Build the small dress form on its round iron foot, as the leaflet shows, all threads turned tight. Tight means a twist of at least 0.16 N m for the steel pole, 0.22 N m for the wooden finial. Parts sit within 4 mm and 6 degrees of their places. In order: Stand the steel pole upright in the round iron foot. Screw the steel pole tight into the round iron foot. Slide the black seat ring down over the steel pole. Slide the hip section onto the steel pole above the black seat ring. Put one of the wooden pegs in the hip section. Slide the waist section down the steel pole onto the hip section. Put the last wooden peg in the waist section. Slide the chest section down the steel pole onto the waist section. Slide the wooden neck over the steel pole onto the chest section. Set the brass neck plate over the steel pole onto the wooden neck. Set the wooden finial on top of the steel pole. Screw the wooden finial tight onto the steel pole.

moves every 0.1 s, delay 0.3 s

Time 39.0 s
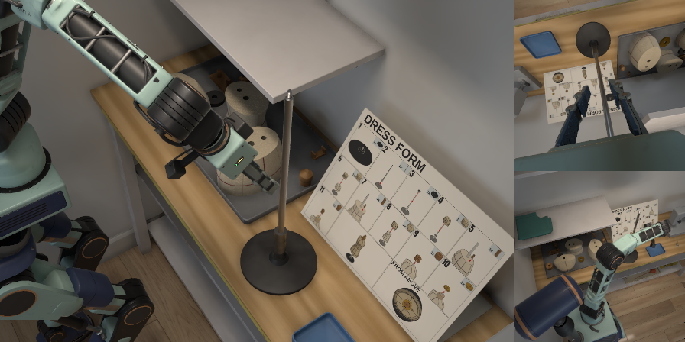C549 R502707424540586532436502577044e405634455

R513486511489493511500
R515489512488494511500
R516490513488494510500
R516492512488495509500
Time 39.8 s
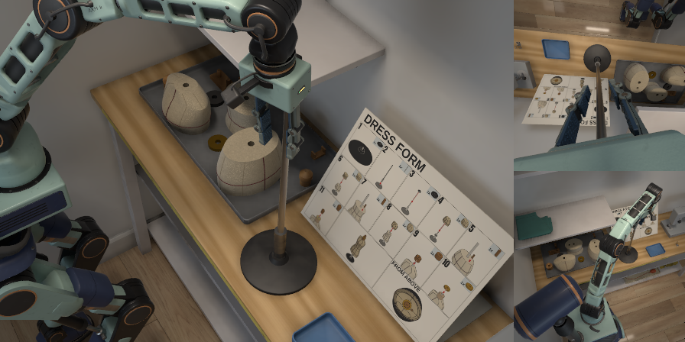C549 R511693431507599508419501559044e426646457

hold
R500500500500500500500
hold
hold
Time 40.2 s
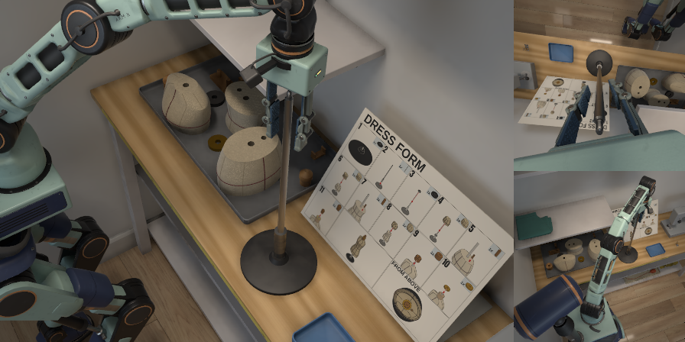C549 R513691434501600500418501557044e435654458

hold
R500500500500500500460
R500500500500500500460
R500500500500500500460
R500500500500500500468
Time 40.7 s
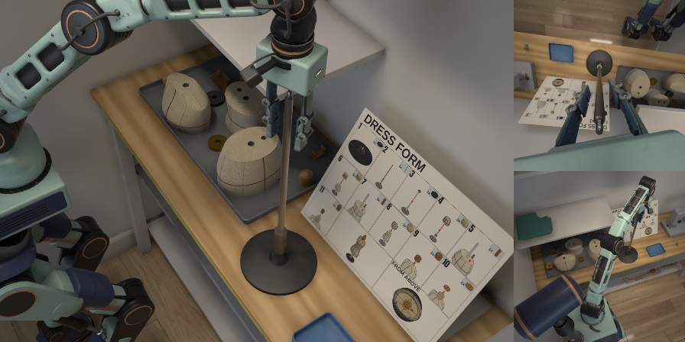C549 R513691434501600500417501556044e435654458

hold
hold
R500500500500503500500
R500500500500522500500
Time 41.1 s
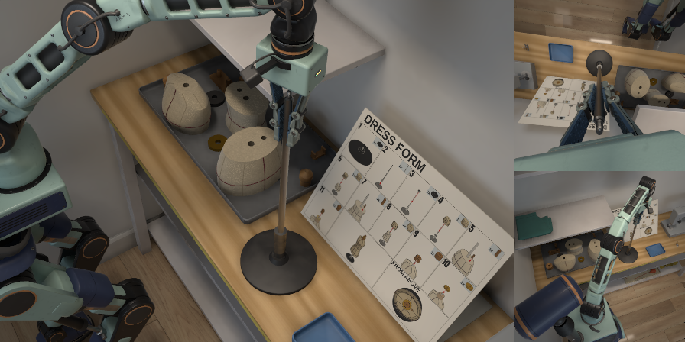C549 R513691434501600500417501556013e435654458

R500500500500542500500
R500500500500551500500
R500500500500552500500
R500500500500552500500
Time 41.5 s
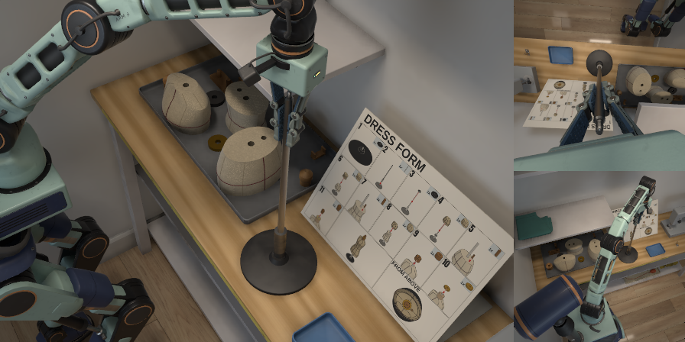C549 R513691434501600500426501567013e435655458

R500500500500552501500
R500500500500552500500
R501500500500553500500
R500500500499552500500
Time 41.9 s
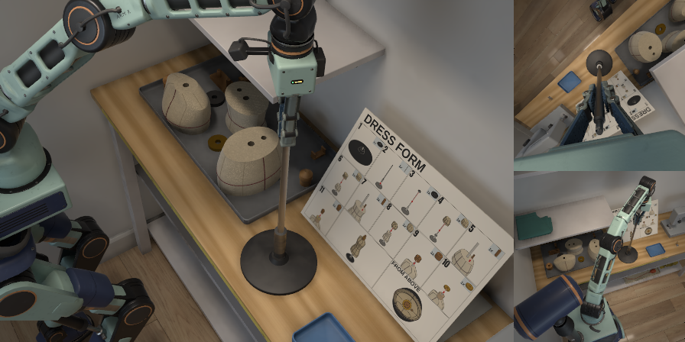C549 R513691434502600500495500600013e436655460

R500500500500552500500
R500500500500553500500
R500500500500553500500
R500500500499552500500
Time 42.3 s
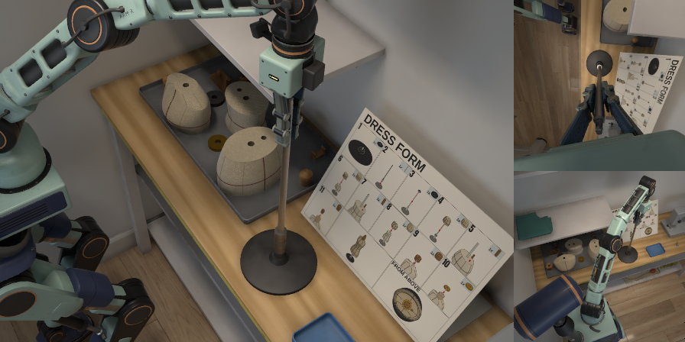C549 R513691434501600500567499574013e437656460

R500500500499552500500
R500500500500553500500
R500500499500552500500e504504504
R500500500500552500500
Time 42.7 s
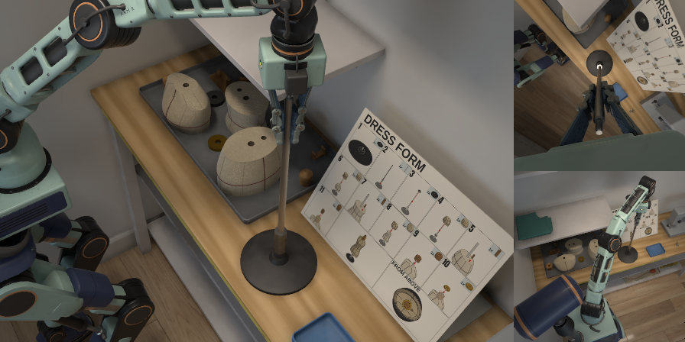C549 R513691434501600500600499504013e437656462

R500500500499552500500
R500500500499552500500
R500500500500552500500
R500500500500553500500
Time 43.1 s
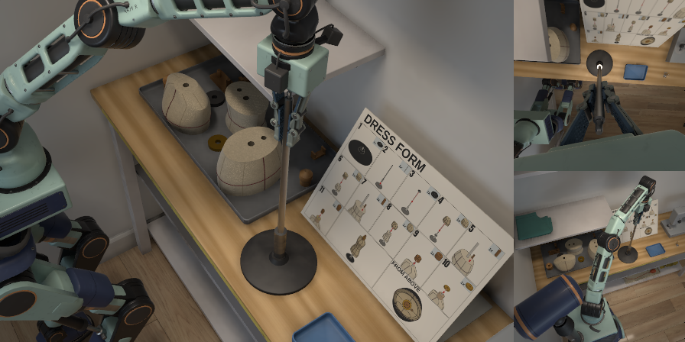C549 R514691434501600500573499432013e439658463

R500500500500550500500
R500500500500531500500
hold
hold
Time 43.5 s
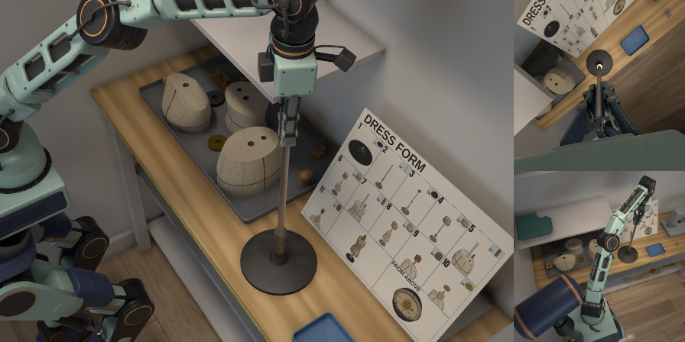C549 R514691434501600500503500400013e439658464

R500500500500500500500
R500500500500500500513
hold
hold
